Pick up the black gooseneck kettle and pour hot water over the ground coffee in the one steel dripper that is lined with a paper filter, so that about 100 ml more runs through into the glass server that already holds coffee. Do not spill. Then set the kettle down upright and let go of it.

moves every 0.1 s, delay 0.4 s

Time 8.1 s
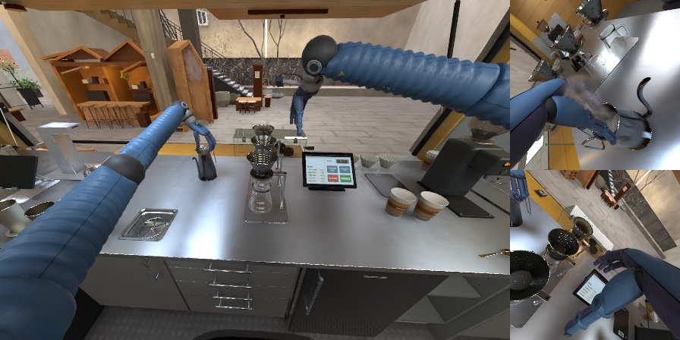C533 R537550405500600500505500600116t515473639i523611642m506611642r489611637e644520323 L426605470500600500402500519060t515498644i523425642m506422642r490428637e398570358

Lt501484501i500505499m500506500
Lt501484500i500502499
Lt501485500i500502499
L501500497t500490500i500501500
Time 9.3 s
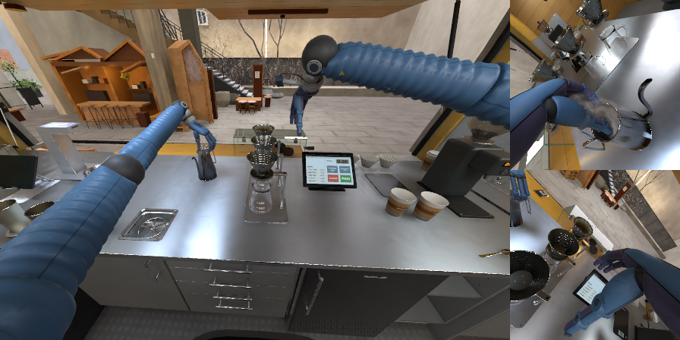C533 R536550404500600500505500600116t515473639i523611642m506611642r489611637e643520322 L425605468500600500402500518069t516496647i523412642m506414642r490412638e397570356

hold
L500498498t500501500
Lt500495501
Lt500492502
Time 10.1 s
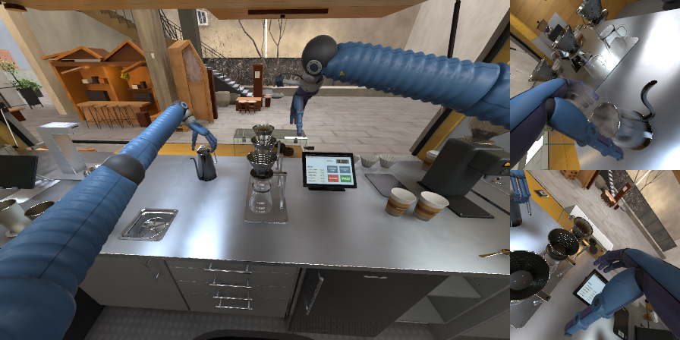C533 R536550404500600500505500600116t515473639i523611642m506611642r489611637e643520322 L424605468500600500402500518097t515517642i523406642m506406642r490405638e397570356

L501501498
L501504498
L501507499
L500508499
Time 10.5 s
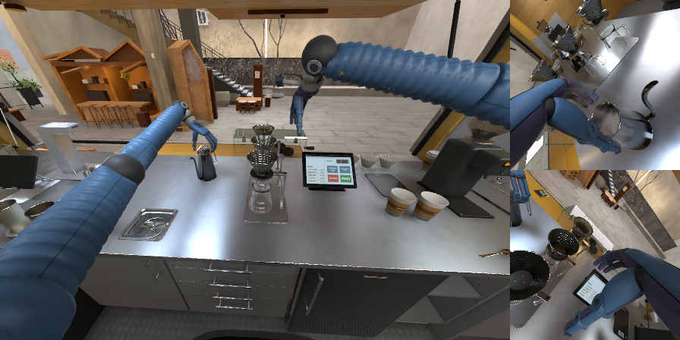C533 R536550404500600500505500600116t515473639i523611642m506611642r489611637e643520322 L424605468500600500402500518091t515512644i523406642m506406642r490405638e397570356

L500510498
L500509498
L500507498
L501503498
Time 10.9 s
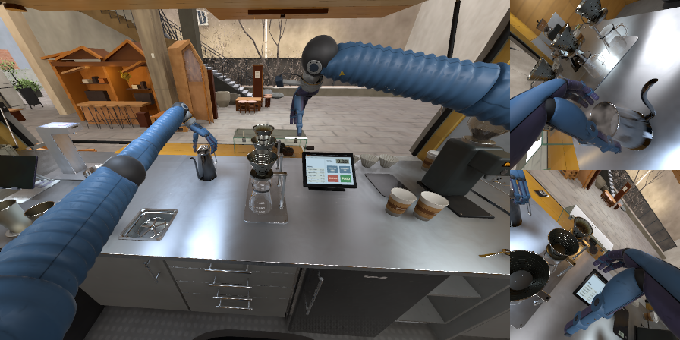C533 R536550404500600500505500600116t515473639i523611642m506611642r489611637e643520322 L424608469500600500402500518091t515512644i523406642m506406642r490405638e397572356

hold
L501499498
hold
hold
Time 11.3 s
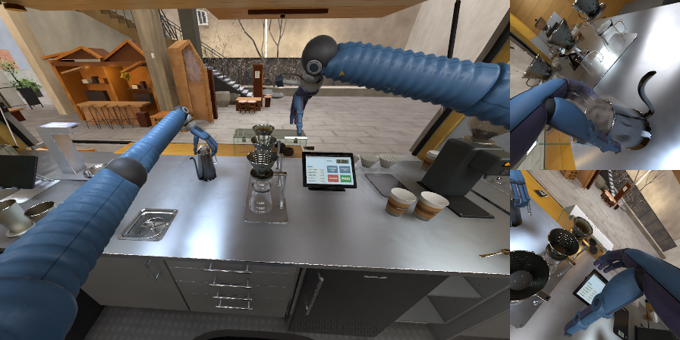C533 R536550404500600500505500600116t515473639i523611642m506611642r489611637e643520322 L424612469500600500402500518091t515512644i523406642m506406642r490405638e398573356

hold
hold
L500498497
hold
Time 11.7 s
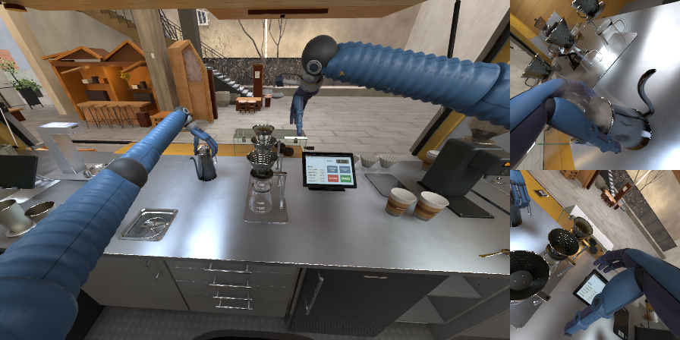C533 R536550404500600500505500600116t515473639i523611642m506611642r489611637e643520322 L424612469500600500402500518091t515512644i523406642m506406642r490405638e398573356

hold
L500498498
hold
hold
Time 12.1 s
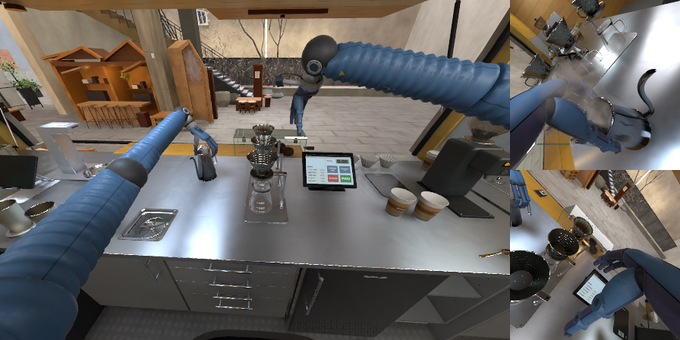C533 R536550404500600500505500600116t515473639i523611642m506611642r489611637e643520322 L424612469500600500402500518091t515512644i523406642m506406642r490405638e398574356

Lt500496497i500504500m500504500r500503500
Lt500493498i500507500m500507500r500507500
Lt500491499i500510500m500510500r500510500
Lt500493500i500510500m500510500r500510500
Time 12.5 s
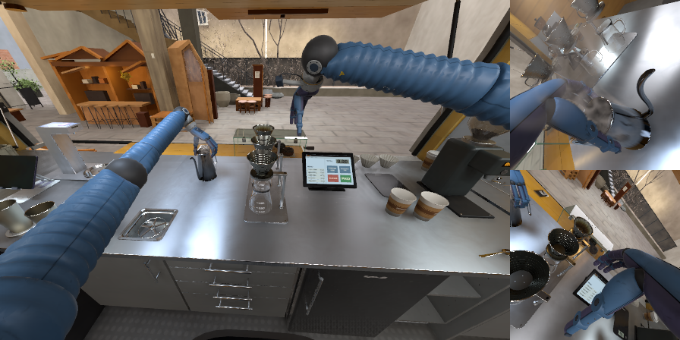C533 R536550404500600500505500600116t515473639i523611642m506611642r489611637e643520322 L424612469500600500402500518091t515512644i523406642m506406642r490405638e398573356

Lt500493498i500511500m500510500r500510500
Lt501499502i500502500m501500500r500505500
Lt500486507i499511499m500506499
Lt501472507i498517497m500509498
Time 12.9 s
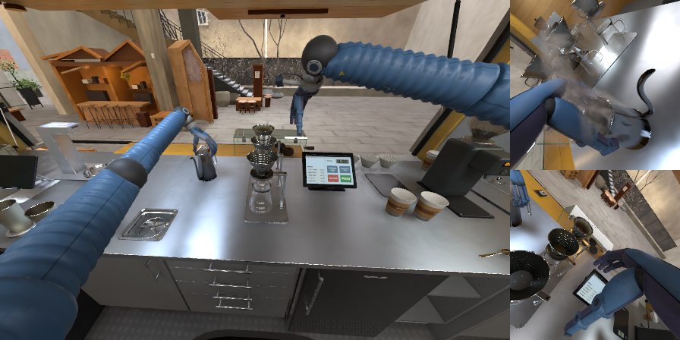C533 R536550404500600500505500600116t515473639i523611642m506611642r489611637e643520322 L424612469500600500402500518079t514509644i523415642m506415642r490414638e398573356

Lt500465503i498521496m500511497
Lt500469502m500511497
Li498522496
Lt502470503m500514497
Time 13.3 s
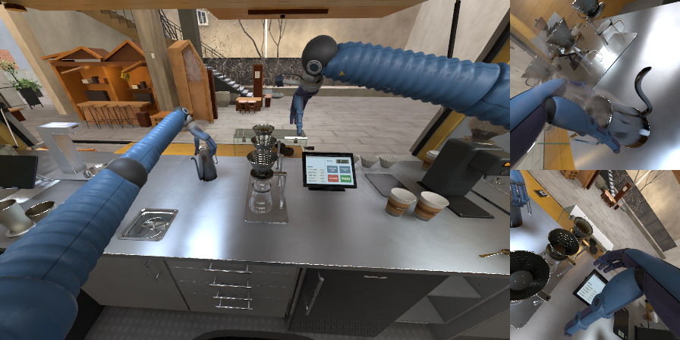C533 R536550404500600500505500600116t515473639i523611642m506611642r489611637e643520322 L424612469500600500402500518075t515506645i524416642m506416642r490421638e398574356

hold
hold
L501499497500499501500
L501499497500497501500
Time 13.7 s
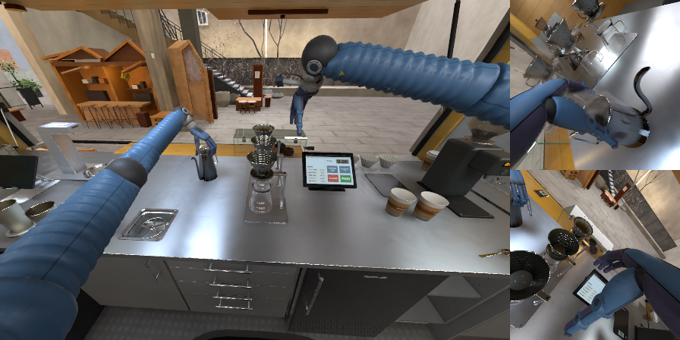C533 R536550404500600500505500600116t515473639i523611642m506611642r489611637e643520322 L424612469501600500402501518075t514504645i524414642m506414642r490421638e398573356

L502499498500494501500
L502498498501489501500
L501498499501485501500
L500499499500482500500
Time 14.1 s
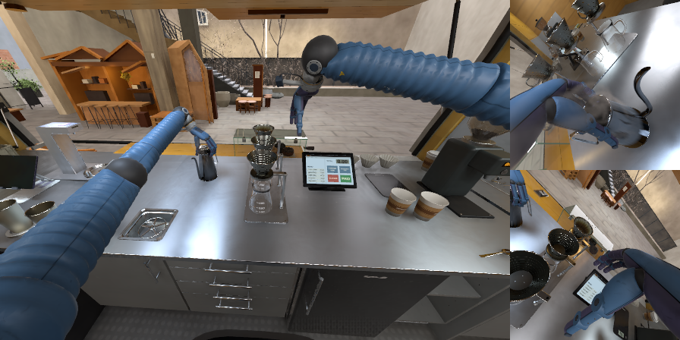C533 R536550404500600500505500600116t515473639i523611642m506611642r489611637e643520322 L424612469500600500401500517076t514504645i524414642m506414642r490421638e397574356

L501498499500481500500
L500498499501480501500
L501498499501480501500e484510491
L500498498500480501500
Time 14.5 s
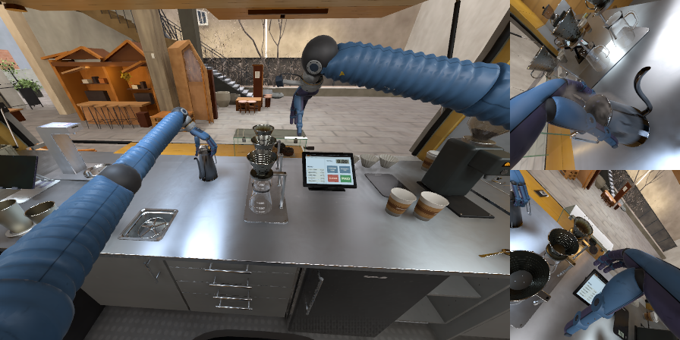C533 R537550405500600500505500600116t515473639i523611642m506611642r489611637e644520322 L426612470500600500400500500075t514504645i524414642m506414642r490421638e391579354

L500497498500480501500t503472503i497524496
L501497499500480501500
L501497499500482501500
L501497499500484501500
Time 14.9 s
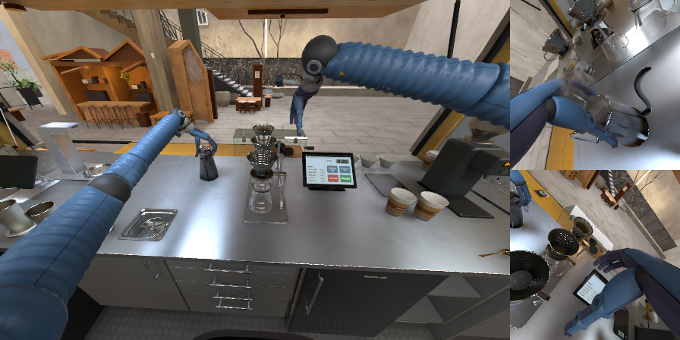C533 R536550404500600500505500600116t515473639i523611642m506611642r489611637e643520322 L425612469501600500404501471075t514504645i524414642m506413642r490421638e381585347

L501497499500487501500
L500497499500491501500
L501497498500495501500
hold
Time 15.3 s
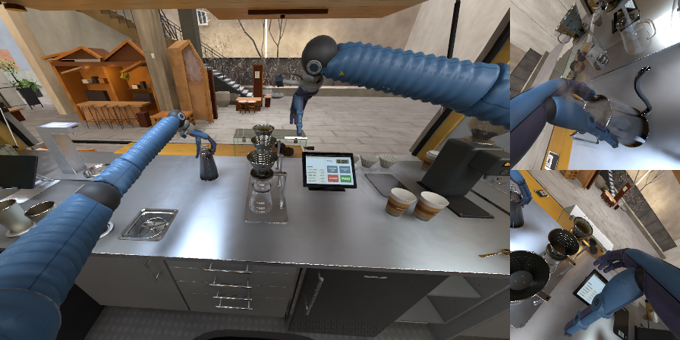C533 R536550404500600500505500600116t515473639i523611642m506611642r489611637e643520322 L425612469501600500416501446075t515504645i524414642m506414642r490421638e376589343

hold
hold
L500497499500497501500
L500497499499494501500
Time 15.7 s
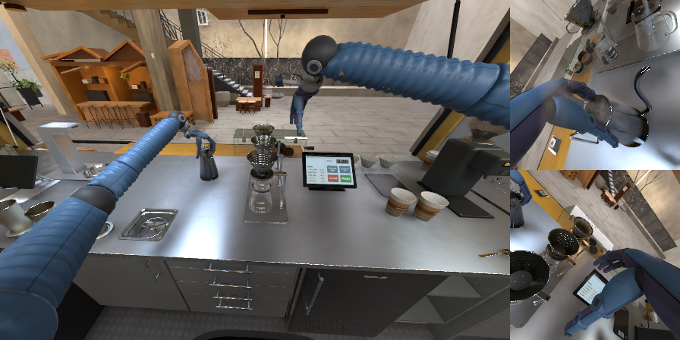C533 R536550404500600500505500600116t515473639i523611642m506611642r489611637e643520322 L425612469501600500423501437075t515504645i523414642m506414642r490421638e374590342

L499497499499489501500
L499496499500483501500e495498498
L499496499500478501500
L499496498499476501500
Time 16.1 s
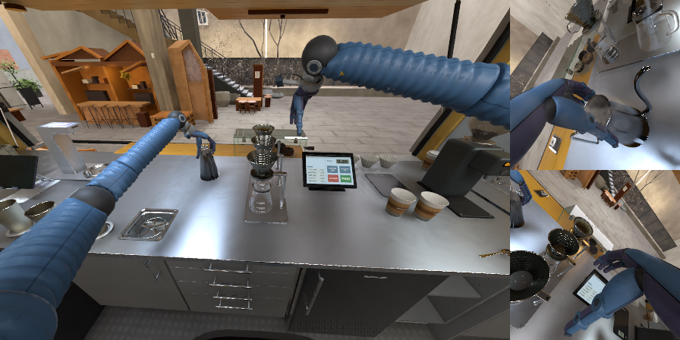C533 R536550404500600500505500600116t515473639i523611642m506611642r489611637e643520322 L425612469501600501424501434075t515503645i524414642m506414642r490421638e373590341

L500496498499475501500
L500496499500475501500
L500496500500475501500
L500496499500475500500
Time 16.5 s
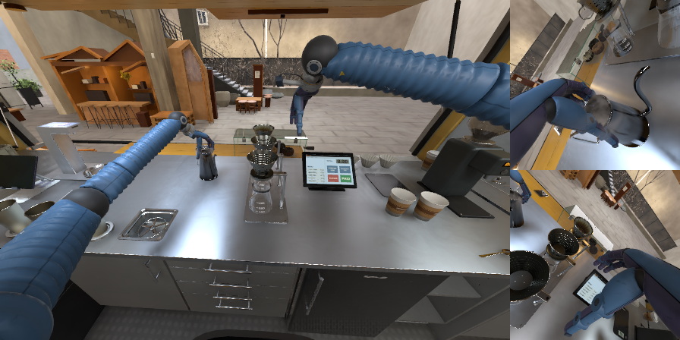C533 R536550404500600500505500600116t515473639i523611642m506611642r489611637e643520322 L424612469501600501444501417075t515503645i523414642m506414642r490421638e369590339

L501496499500475500500t501473503
L501496499499475501500
L501496499499474501500
L500496500500474501500e514496510
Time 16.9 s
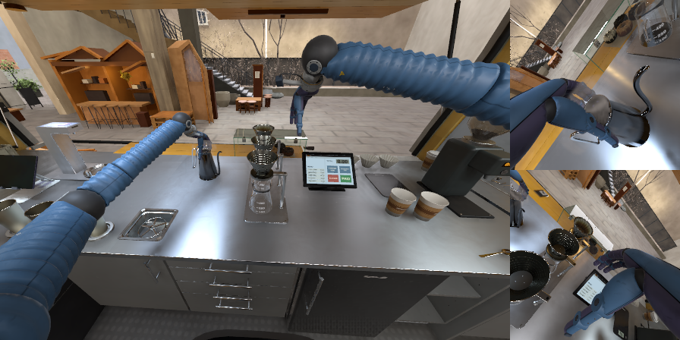C533 R536550404500600500505500600116t515473639i523611642m506611642r489611637e643520322 L424612470500600500479501402075t515503645i523413642m506414642r490421638e368591338

L500496500500475501500e515494511
L501496500499475500500
L501496500499475500500
L501497500499475500500
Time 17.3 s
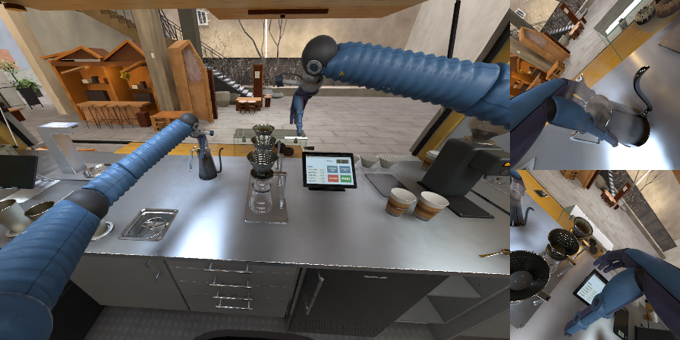C533 R536550404500600500505500600116t515473639i523611642m506611642r489611637e643520322 L424612470500600501517501401074t515502645i523414642m506414642r490421638e372591340

L501497500500475501500
L501498500500476501500
L501498500499478500500t500475503i498525496m500515498
L500498500499481500500
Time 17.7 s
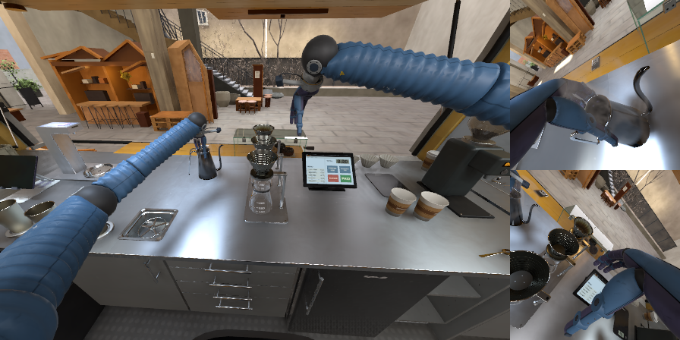C533 R536550404500600500505500600116t515473639i523611642m506611642r489611637e643520322 L424612470500600500552500414074t515502645i523414642m506414642r490421638e378590344

L500498499499486500500
L500498499499491500500e513494507
hold
hold
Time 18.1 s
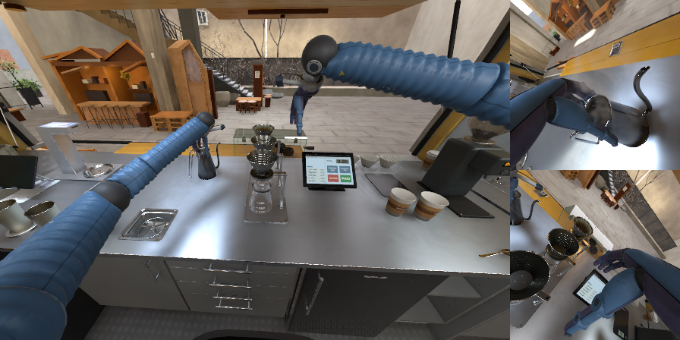C533 R536550404500600500505500600116t515473639i523611642m506611642r489611637e643520322 L424612471500600501578501437071t514500646i524414642m506414642r490421638e386589348

hold
Lt501488502i498512499m500507499
Lt500499500i500501500m500501500
Lt500501500i500499500m500499500r500499500
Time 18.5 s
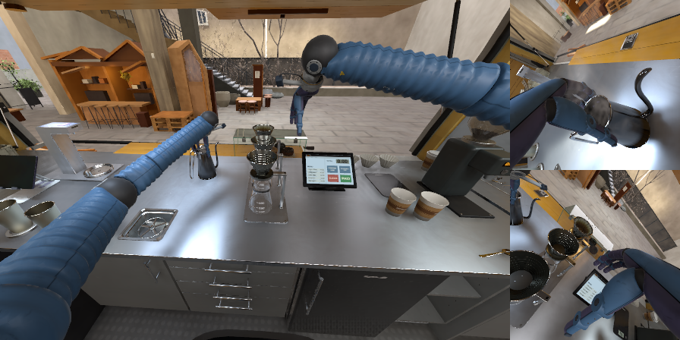C533 R537550405500600500505500600116t515473639i523611642m506611642r489611637e644520322 L425611473499600501584501445072t513502646i524415643m506415643r490421638e389587351

L500497498t500502498
Lt500500498i500499500m500499500r500498500
Lt500500498m500499500r500498500
Lt500501500i500496500m500495500r500494500
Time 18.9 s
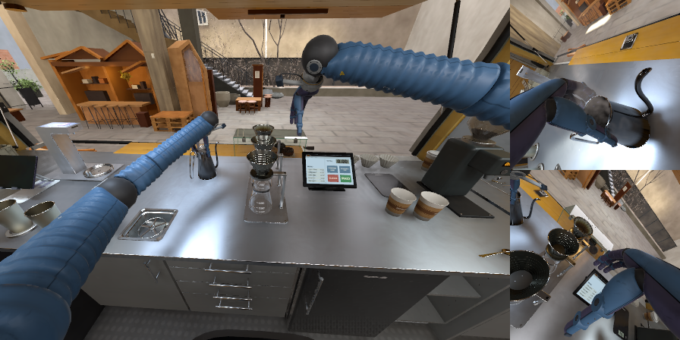C533 R537550405500600500505500600116t515473639i523611642m506611642r489611637e644520322 L425611473499600500584501445075t513504645i524414643m506414643r490421638e389587351

Lt501509499i499488499m500487499r500488500
Lt502511498i498487499r500486500
Lt502512497i499493499m500494499r500487500
Lt501504499
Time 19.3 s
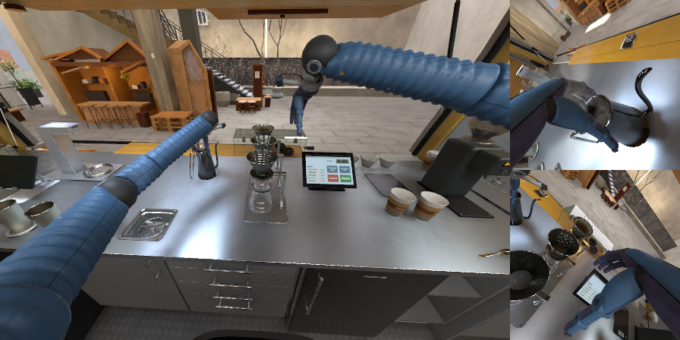C533 R537550405500600500505500600116t515473639i523611642m506611642r489611637e644520322 L425611472499600500584501445083t513509642i525411643m506411643r490418638e389587351

Lt500499500i500502500m500501500
Lt500499500
Lt500498500
Lt500498500
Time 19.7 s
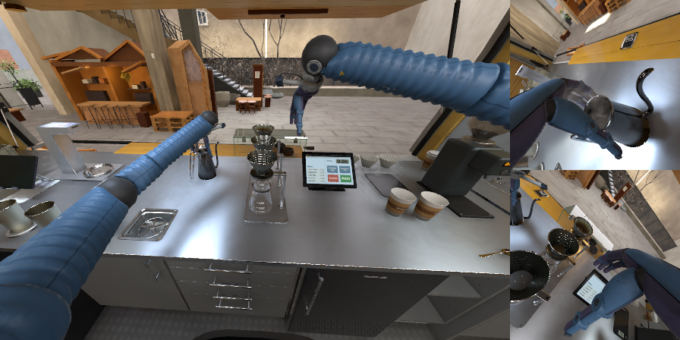C533 R537550405500600500505500600116t515473639i523611642m506611642r489611637e644520323 L425611472500600500584500446106t515521640i523399642m506400642r489402638e389587351

hold
Lt500499500
hold
hold
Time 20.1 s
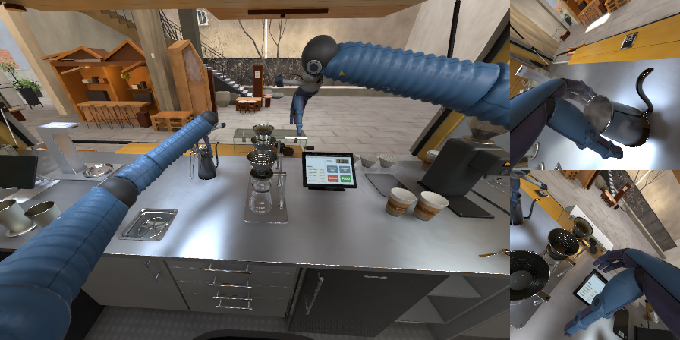C533 R537550405500600500505500600116t515473639i523611642m506611642r489611637e644520322 L425611472500600500584500446103t515518641i523401642m506401642r489400638e389587351

hold
hold
L500498500
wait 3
L500493498t500503500i500497500m500497500r500497500
L500485498t500506499i500493500m500493500r500493500
L500472499t500509498i500490500m500491500r500490500
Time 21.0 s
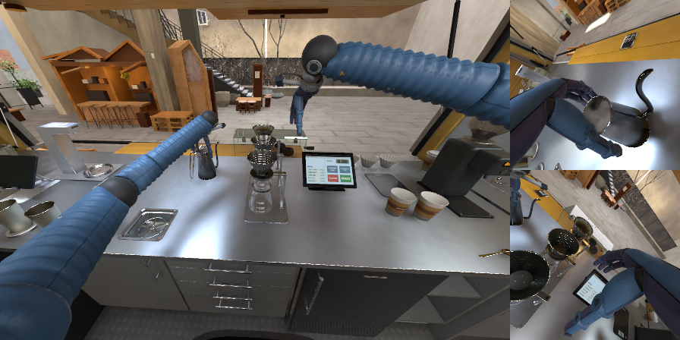C533 R537550405500600500505500600116t515473639i523611642m506611642r489611637e644520322 L425611473500600500584500445101t515516641i523401642m506401642r489400638e389587351

L501462499t500507497i500492500m500492500r500492500
L509456499502502500500t500505498
L520457499504505499500
L535468498507509498500t500501500e508491505
L546482498509513498500
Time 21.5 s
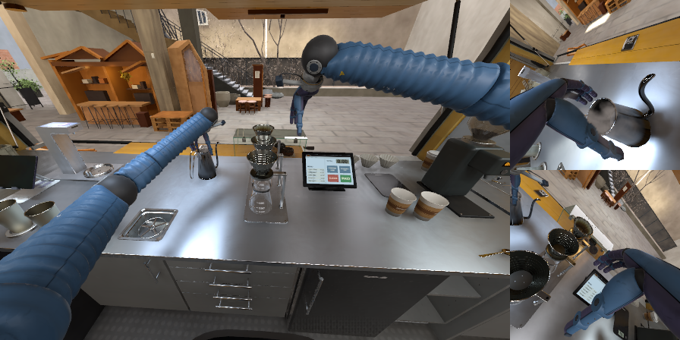C533 R536550404500600500505500600116t515473639i523611642m506611642r489611637e643520322 L424604472500600500584500446117t515524640i523392642m506392642r489391638e389583351

L551490499510515498500
L552494500511515497500
L548498501511514495500e508514500
L544502501511513493500e506515499
